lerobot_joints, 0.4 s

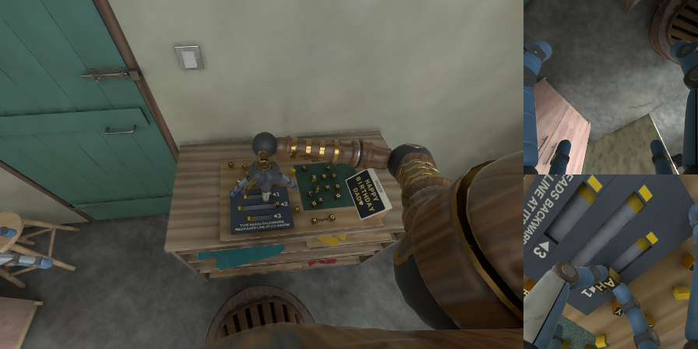R joints 53 61 -105 116 58 -91 77, 542 -157 63, 0 0 -100, 98 -18 0, 18, tips 0 -19 179, 129 0 170, 0 19 179, -129 0 170. L joints -72 -66 102 133 79 -115 110, 365 555 300, 0 0 -100, 0 -100 0, 195, tips 0 110 179, 110 0 179, 0 -110 179, -110 0 179. Torso joints 414. Base. Head -16 55. Camera 104 -18 847, 55 -16 -82, -28 -96 0
{"right_j1.pos": 52.7, "right_j2.pos": 61.1, "right_j3.pos": -105.0, "right_j4.pos": 115.9, "right_j5.pos": 57.8, "right_j6.pos": -90.7, "right_j7.pos": 77.2, "right_grip.pos": 9, "right_thumb_x.pos": 0.0, "right_thumb_y.pos": -19.1, "right_thumb_z.pos": 179.2, "right_index_x.pos": 128.6, "right_index_y.pos": 0.0, "right_index_z.pos": 170.4, "right_middle_x.pos": 0.4, "right_middle_y.pos": 18.5, "right_middle_z.pos": 179.1, "right_ring_x.pos": -128.9, "right_ring_y.pos": 0.0, "right_ring_z.pos": 170.1, "left_j1.pos": -72.3, "left_j2.pos": -65.9, "left_j3.pos": 102.5, "left_j4.pos": 132.8, "left_j5.pos": 79.5, "left_j6.pos": -114.9, "left_j7.pos": 110.1, "left_grip.pos": 100, "left_thumb_x.pos": 0.0, "left_thumb_y.pos": 109.8, "left_thumb_z.pos": 178.8, "left_index_x.pos": 109.8, "left_index_y.pos": 0.0, "left_index_z.pos": 178.8, "left_middle_x.pos": 0.0, "left_middle_y.pos": -109.8, "left_middle_z.pos": 178.8, "left_ring_x.pos": -109.8, "left_ring_y.pos": 0.0, "left_ring_z.pos": 178.8, "t1.pos": 413.5, "forward.pos": 0.0, "left.pos": 0.0, "turn_left.pos": 0.0, "pan.pos": -16.2, "tilt.pos": 55.0}

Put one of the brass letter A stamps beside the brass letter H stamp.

{"right_j1.pos": 53.0, "right_j2.pos": 60.9, "right_j3.pos": -105.5, "right_j4.pos": 115.7, "right_j5.pos": 57.1, "right_j6.pos": -90.2, "right_j7.pos": 76.9, "right_grip.pos": 2, "right_thumb_x.pos": 0.0, "right_thumb_y.pos": -14.2, "right_thumb_z.pos": 177.3, "right_index_x.pos": 128.7, "right_index_y.pos": 0.0, "right_index_z.pos": 170.3, "right_middle_x.pos": 0.3, "right_middle_y.pos": 12.3, "right_middle_z.pos": 175.9, "right_ring_x.pos": -128.8, "right_ring_y.pos": 0.0, "right_ring_z.pos": 170.2, "left_j1.pos": -72.3, "left_j2.pos": -65.9, "left_j3.pos": 102.5, "left_j4.pos": 132.8, "left_j5.pos": 79.5, "left_j6.pos": -114.9, "left_j7.pos": 110.1, "left_grip.pos": 100, "left_thumb_x.pos": 0.0, "left_thumb_y.pos": 109.8, "left_thumb_z.pos": 178.8, "left_index_x.pos": 109.8, "left_index_y.pos": 0.0, "left_index_z.pos": 178.8, "left_middle_x.pos": 0.0, "left_middle_y.pos": -109.8, "left_middle_z.pos": 178.8, "left_ring_x.pos": -109.8, "left_ring_y.pos": 0.0, "left_ring_z.pos": 178.8, "t1.pos": 413.5, "forward.pos": 0.0, "left.pos": 0.0, "turn_left.pos": 0.0, "pan.pos": -16.0, "tilt.pos": 55.0}
